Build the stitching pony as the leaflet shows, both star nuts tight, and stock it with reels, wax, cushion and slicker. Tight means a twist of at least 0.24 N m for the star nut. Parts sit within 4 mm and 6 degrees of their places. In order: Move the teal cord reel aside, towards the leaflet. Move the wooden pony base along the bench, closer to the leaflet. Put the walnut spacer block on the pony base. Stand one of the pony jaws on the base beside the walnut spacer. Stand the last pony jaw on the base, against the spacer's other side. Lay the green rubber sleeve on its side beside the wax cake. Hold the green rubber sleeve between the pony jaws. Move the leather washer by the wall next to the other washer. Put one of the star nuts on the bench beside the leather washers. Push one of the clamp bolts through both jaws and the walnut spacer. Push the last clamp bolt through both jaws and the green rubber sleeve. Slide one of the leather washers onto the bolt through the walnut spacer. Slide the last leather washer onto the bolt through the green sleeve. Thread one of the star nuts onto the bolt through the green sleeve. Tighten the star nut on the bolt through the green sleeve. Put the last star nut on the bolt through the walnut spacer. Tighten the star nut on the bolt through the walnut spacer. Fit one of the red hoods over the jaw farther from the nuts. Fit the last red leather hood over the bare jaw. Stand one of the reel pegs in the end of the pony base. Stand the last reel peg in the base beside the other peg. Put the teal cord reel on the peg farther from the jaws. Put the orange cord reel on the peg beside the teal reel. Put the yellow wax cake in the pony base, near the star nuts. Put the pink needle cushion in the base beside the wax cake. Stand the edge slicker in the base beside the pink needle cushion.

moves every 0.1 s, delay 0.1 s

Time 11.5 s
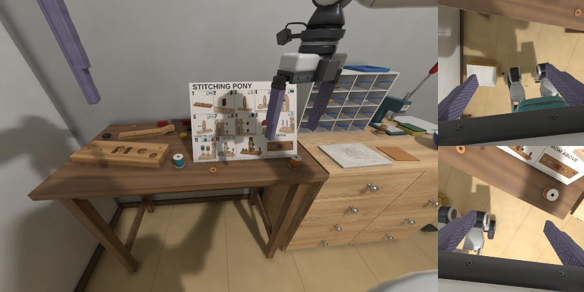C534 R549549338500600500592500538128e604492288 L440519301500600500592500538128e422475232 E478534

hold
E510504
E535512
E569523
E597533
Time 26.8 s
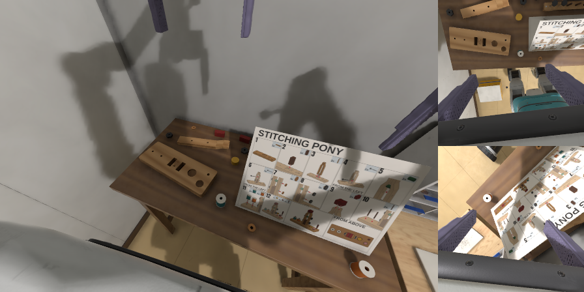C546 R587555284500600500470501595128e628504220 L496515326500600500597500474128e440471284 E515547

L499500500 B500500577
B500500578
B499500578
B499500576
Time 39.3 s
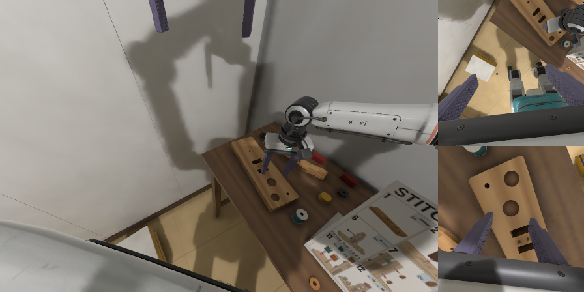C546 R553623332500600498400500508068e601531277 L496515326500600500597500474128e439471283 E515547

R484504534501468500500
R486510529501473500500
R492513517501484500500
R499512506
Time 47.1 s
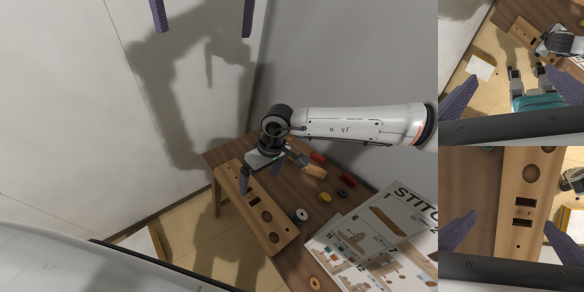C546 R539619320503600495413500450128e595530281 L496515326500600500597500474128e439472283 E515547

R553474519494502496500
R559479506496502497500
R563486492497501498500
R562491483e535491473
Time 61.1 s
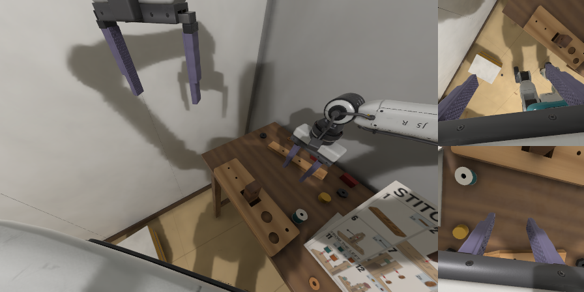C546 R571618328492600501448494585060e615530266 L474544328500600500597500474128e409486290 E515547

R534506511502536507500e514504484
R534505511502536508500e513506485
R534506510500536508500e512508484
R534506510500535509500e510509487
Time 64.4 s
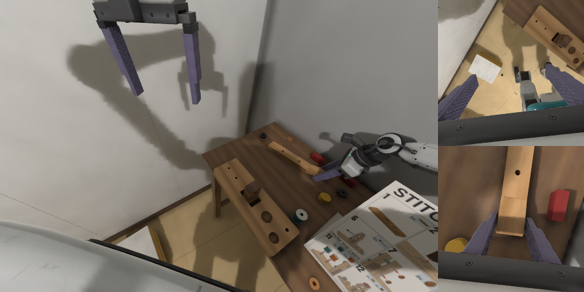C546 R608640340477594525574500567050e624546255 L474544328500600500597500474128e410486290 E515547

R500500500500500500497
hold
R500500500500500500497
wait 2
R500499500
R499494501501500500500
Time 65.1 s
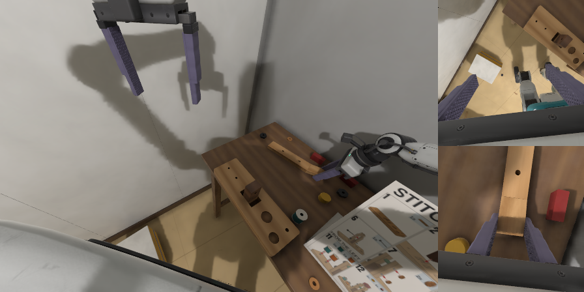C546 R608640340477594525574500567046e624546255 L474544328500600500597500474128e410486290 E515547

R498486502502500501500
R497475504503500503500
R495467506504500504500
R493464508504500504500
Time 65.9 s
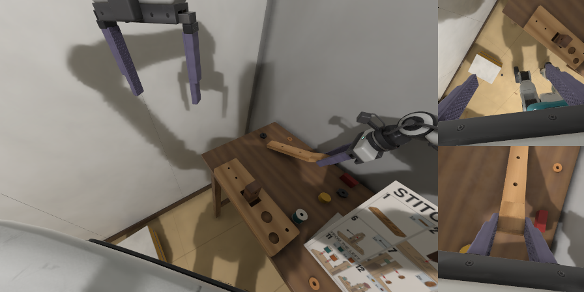C546 R604618344470590533574500567046e627538250 L474544328500600500597500474128e410486290 E515547

R485468516505500505500
R484469518505500505500
R483471519505500504500
R481473520505500504500
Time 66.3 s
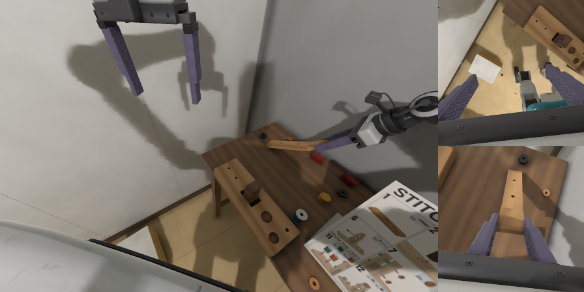C546 R598604351464585539574500567046e627535251 L474544328500600500597500474128e410486290 E515547

R481475521505500504500
R486482516503500504500
R491488510502500503500
R495494505
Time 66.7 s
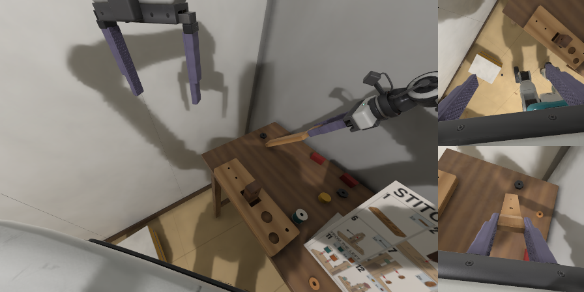C546 R590594360460580544574500567046e624533255 L474544328500600500597500474128e410486290 E515547

hold
R500500500501500500500
hold
hold
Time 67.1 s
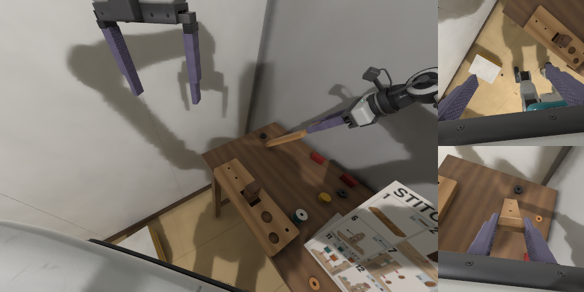C546 R589592361459579545574500567046e623533256 L474544328500600500597500474128e410486290 E515547

R501500500500500500490
R500499500500500500490
R500494500500500500490
R498487500500499499500e498490501
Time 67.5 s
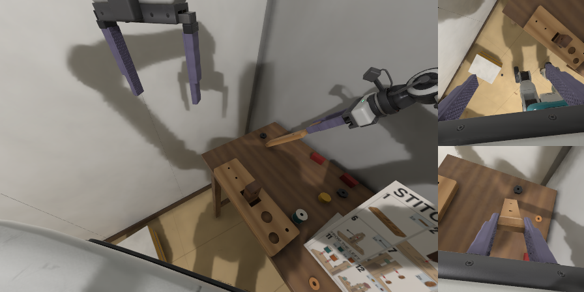C546 R589592361459579545574500568046e623533256 L474544328500600500597500474128e410486290 E515547

R491476496502492494500
R483469492505483488500
R475471488507476484500
R471477485507471482500
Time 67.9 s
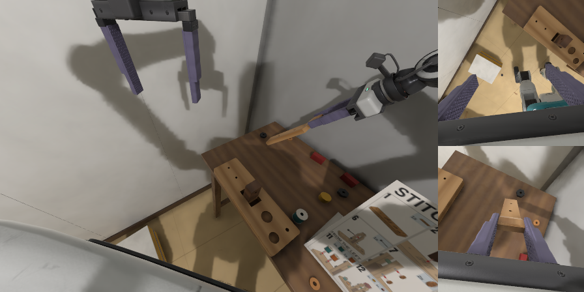C546 R585583359461582542564491576046e622526256 L474543328500600500597500474128e410486290 E515547

R470483483507469482500
R470486483506467484500
R470489482505467485500
R470491483504467485500
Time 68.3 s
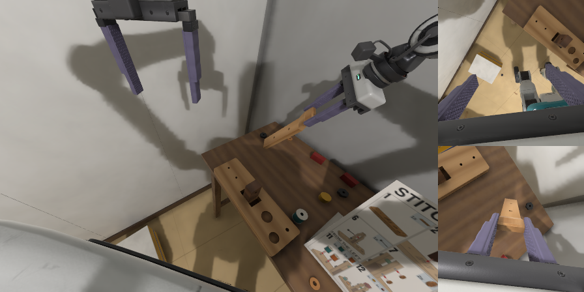C546 R572575352467588534517471594046e619520258 L474543328500600500597500474128e410486290 E515547

R470493482503466485500
R470493482503466486500
R471494482503466487500
R472495482503466487500e484488511
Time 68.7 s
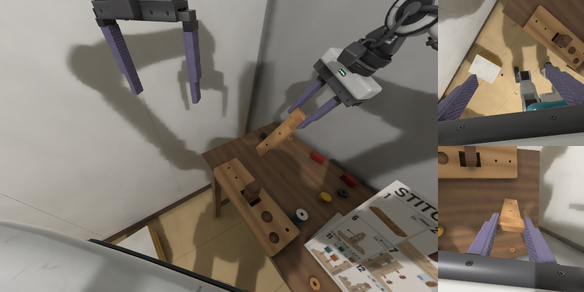C546 R559571344474594523461468587046e613515263 L474543328500600500597500474128e410486290 E515547

R472495482502465487500e481487512
R472496482502465487500
R472496483502466487500
R472495483502466488500
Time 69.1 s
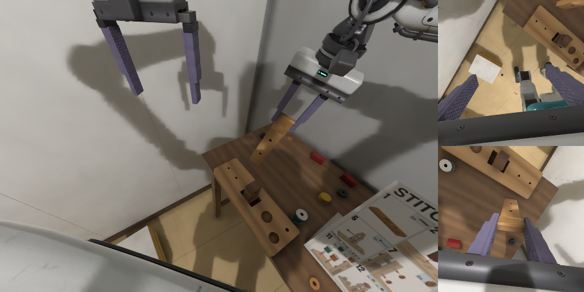C546 R546570336484598514417479552046e605511269 L474543328500600500597500474128e410486290 E515547

R472496483501465488500
R472497483499465489500
R472499482498465490500
R473501481497465491500
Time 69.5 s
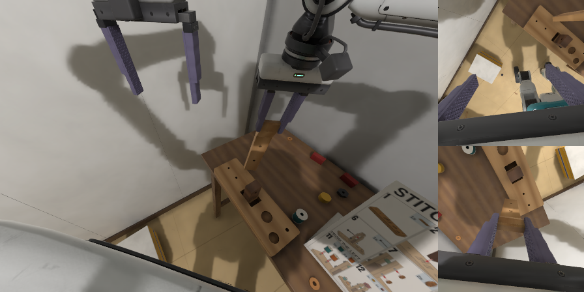C546 R534568328497599510400496501046e594507274 L474543328500600500597500474128e410486290 E515547

R477504478495467491500
R483507476495471493500
R493508481497483496500
R502507487499495499500
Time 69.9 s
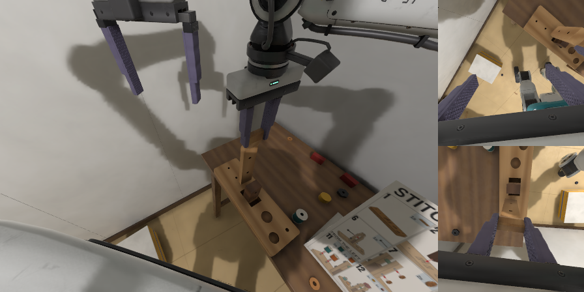C546 R524570319507600505412508453046e585507278 L474543328500600500597500474128e410486290 E515547

R504504494
hold
hold
hold
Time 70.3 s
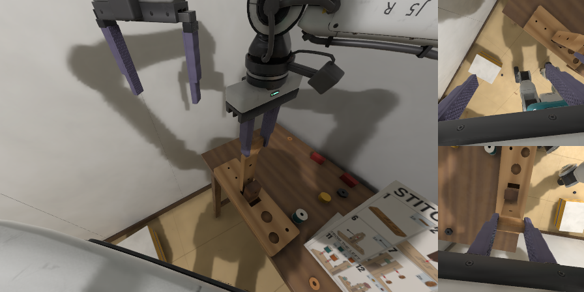C546 R525572315507600504414508449046e586507278 L474543328500600500597500474128e410486290 E515547

R500500499
R501501498
R502503497
R502504497500499499500
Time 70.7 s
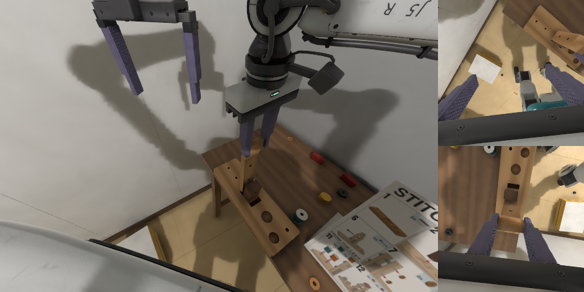C546 R525572315507600504414508449046e587507278 L474543328500600500597500474128e410486290 E515547

R502503497
R501503497
R501504498
R501505499
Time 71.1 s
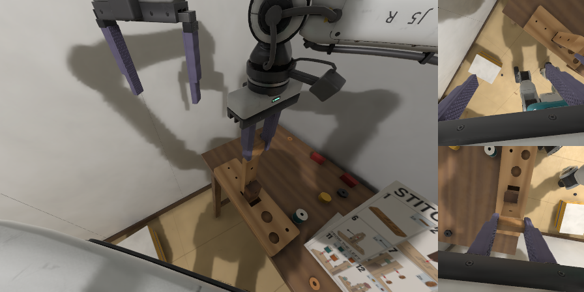C546 R525574314508600504415509448046e588508278 L474543328500600500597500474128e410486290 E515547

R500504500
R498502499
R497501498
R498500498499500501500
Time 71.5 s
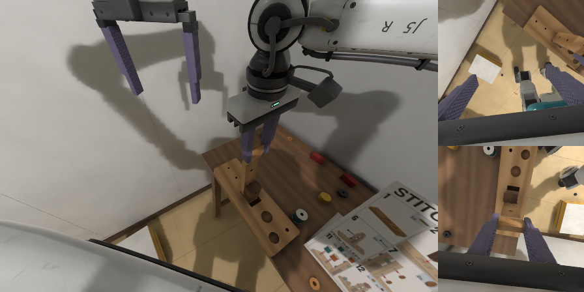C546 R525576313508600504415509448046e588509278 L474543328500600500597500474128e410486290 E515547

R501500500
R503499501498500502500
R504500502498500503500
R504500502498500503500
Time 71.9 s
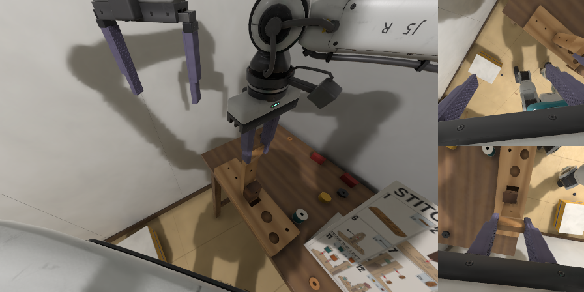C546 R526576313507600503415508448046e589509278 L474543328500600500597500474128e410486290 E515547

R503500502498500503500
R503500502498500502500
R503501501498500503500
R504501501e506500497
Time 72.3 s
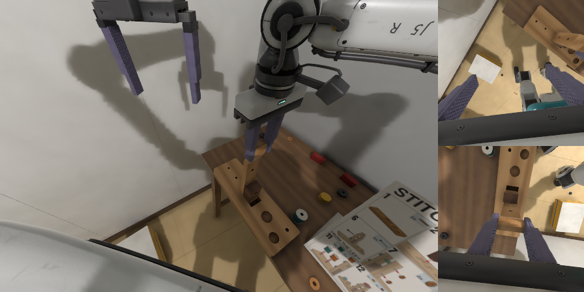C546 R527576315504600501415504448046e591511277 L474543328500600500597500474128e410486290 E515547

R503502501498500502500
R502502501499500502500
R502503500
R502504499500500501500
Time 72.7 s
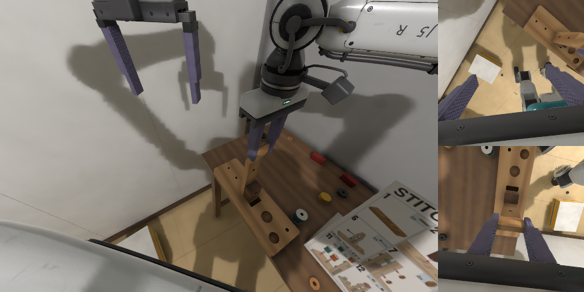C546 R529577315501600500414501448046e593511277 L474543328500600500597500474128e410486290 E515547

R501504499501500501500
R500504500
R500504501
R500504501
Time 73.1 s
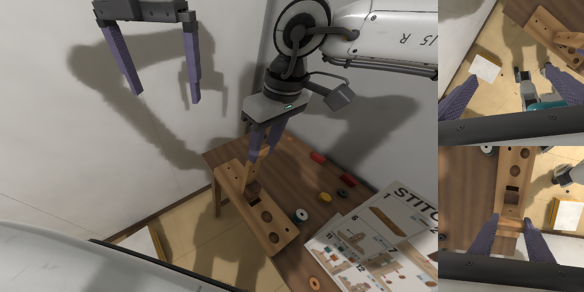C546 R529579315500600501414500448046e594512276 L474543328500600500597500474128e410486290 E515547

R500504500
hold
hold
hold
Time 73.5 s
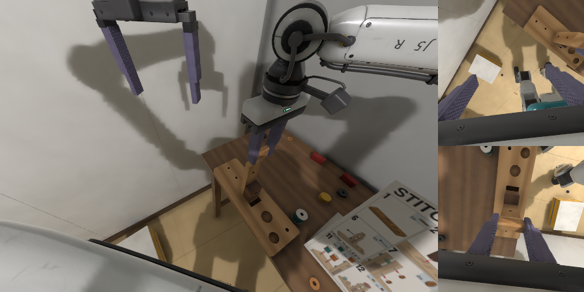C546 R530580315500600501414500448046e594513277 L474543328500600500597500474128e410486290 E515547

R500500500
hold
hold
hold
R500500500500500500528
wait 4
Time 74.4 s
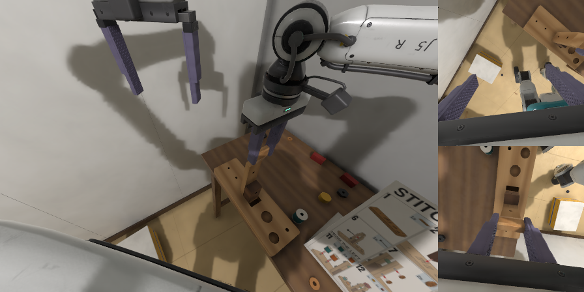C546 R530580315500600501414500448056e595513276 L474543328500600500597500474128e410486290 E515547

hold
hold
R500496500
R500490500
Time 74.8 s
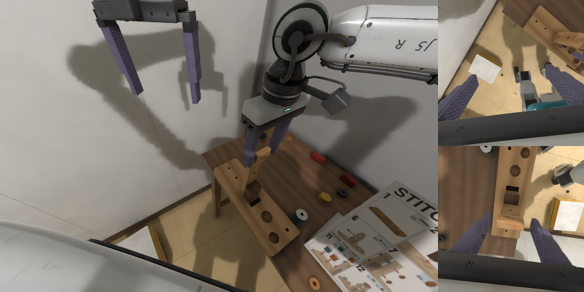C546 R530580315500600501414500448074e595513276 L474543328500600500597500474128e410486290 E515547

R503478500
R508468498
R526478495
R546498491499501500500
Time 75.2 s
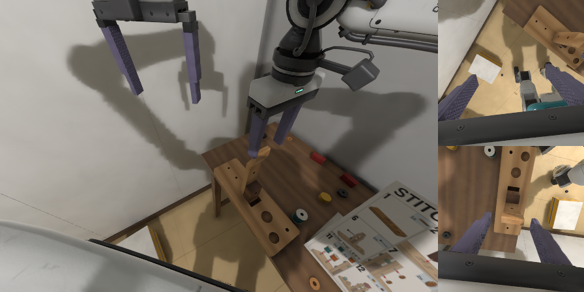C546 R533570315500600501415501448074e595509275 L474543328500600500597500474128e410486290 E515547

R558511489499502500500
R560515488499502499500
R559515489
R558514491500501499500e533513466
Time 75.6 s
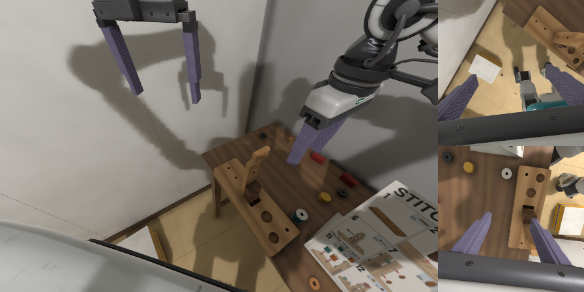C546 R557574310500600501413500450074e612513263 L474543328500600500597500474128e409486290 E515547

R559515496500502500500e528513467
R559515502499502500500e521513473
R558515508e515512479
R557515515500501499500
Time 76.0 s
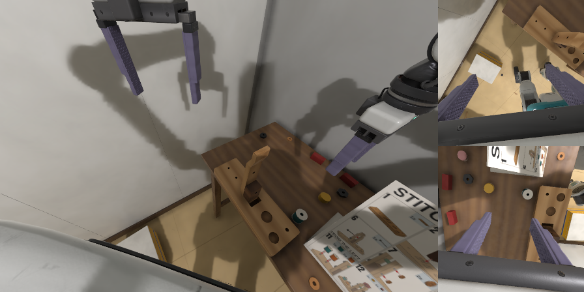C546 R584581309499600500412500452074e625520249 L474543328500600500597500474128e409486290 E515547

R556517518
R555519519500501499500
R554523513
R553528503
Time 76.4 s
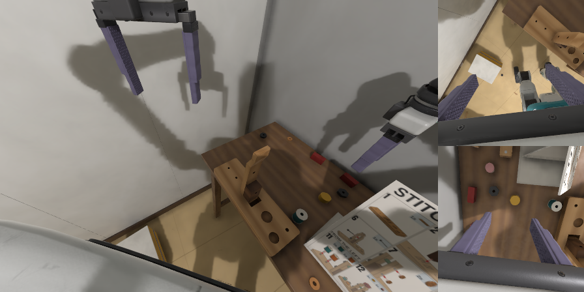C546 R608589317500600500412499453074e629525245 L474543328500600500597500474128e410486290 E515547

R550532491
R546534482501501499500
R542536476
R539537472e509510473
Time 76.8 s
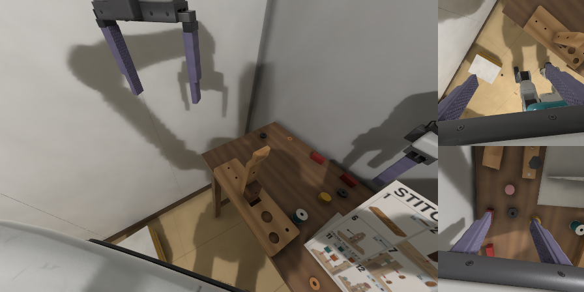C546 R630603311500600500411500454074e632532238 L474543328500600500597500474128e410486290 E515547

R538537470
R538536470
R533536474
R525534481
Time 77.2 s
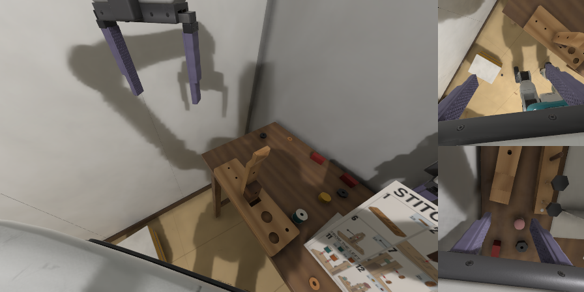C546 R647620298500600500411500454074e636537226 L474544328500600500597500474128e410486290 E515547

R515527489
R506518496500501499500
R500510500
hold
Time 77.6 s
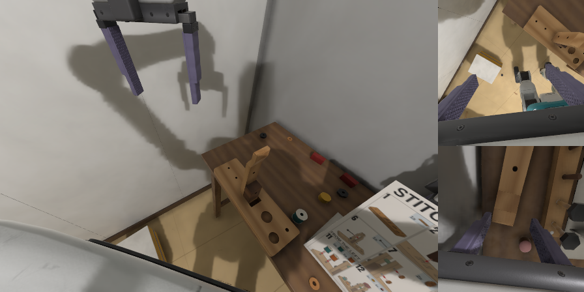C546 R652631294501600500411501455074e636541224 L474543328500600500597500474128e409486290 E515547

hold
R500499500500500500511
hold
R501500500
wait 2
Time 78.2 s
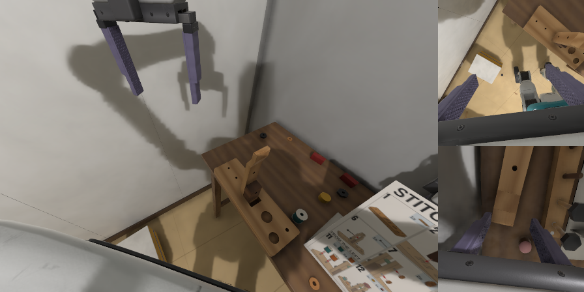C546 R652631294501600500411501455074e636541224 L474543328500600500597500474128e410486290 E515547

hold
hold
R499503500
R500507501
R500513501
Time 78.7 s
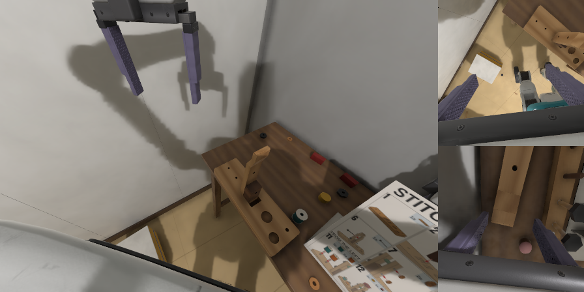C546 R652632294501600500411501455085e636541224 L474543328500600500597500474128e410486290 E515547

R500520500500500501500
R500520500
R500514500
R500507500
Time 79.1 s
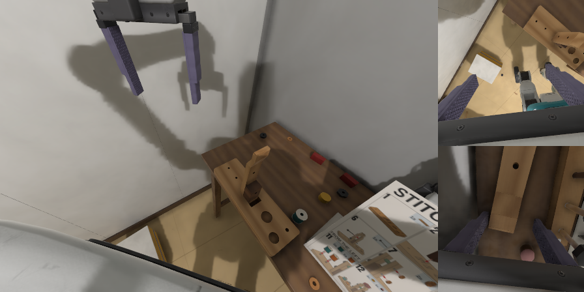C546 R652640294500600500411500455085e635543227 L474543328500600500597500474128e409486290 E515547

R500503500
hold
hold
R500499500500500500497
hold
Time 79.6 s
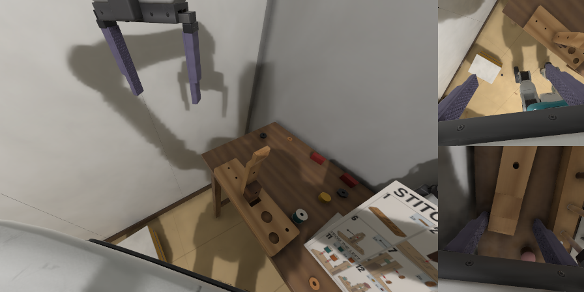C546 R652641294500600500411500455085e635544227 L474543328500600500597500474128e410486290 E515547

R500500500
R500500500500500500497
hold
R500500500500500500497
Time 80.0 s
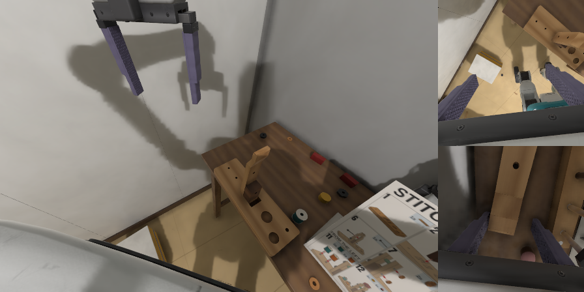C546 R652641294500600500411500455079e635544227 L474543328500600500597500474128e410486290 E515547

hold
R500500500500500500497
hold
R500500500500500500497
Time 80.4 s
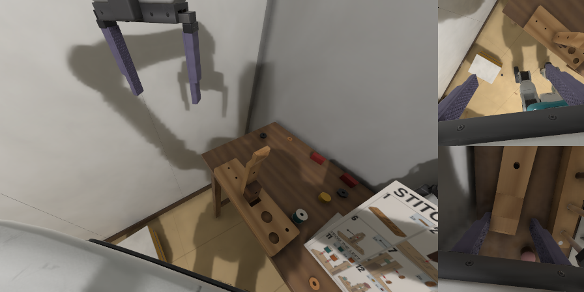C546 R652641294500600500411500455073e635544227 L474543328500600500597500474128e410486290 E515547

hold
R500500500500500500497
hold
R500500500500500500497
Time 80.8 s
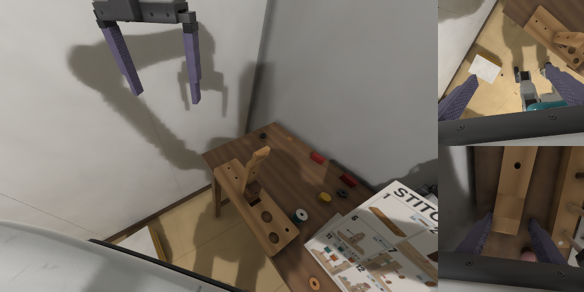C546 R652641294500600500411500455067e635544227 L474543328500600500597500474128e410486290 E515547

hold
R500500500500500500497
hold
R500500500500500500497
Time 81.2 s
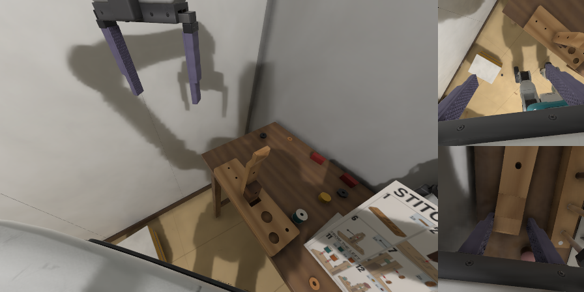C546 R652641294500600500411500455061e635544227 L474543328500600500597500474128e410486290 E515547

hold
R500500500500500500497
hold
R500500500500500500497
